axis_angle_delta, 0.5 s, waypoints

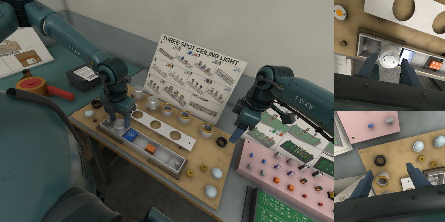R 511 -282 132, 0 0 -100, -100 0 0, 74. L 355 94 70, 0 0 -100, 6 -100 0, 54. Base. Camera 87 -194 512, 66 28 -70, 49 -86 13

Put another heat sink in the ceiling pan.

right position: 0.0 0.0 0.0
left position: 9.1 3.5 3.8; rotation: -0.05 0.00 -1.00 1.3; gripper: 6.0
base: 0.0 0.0 0.0
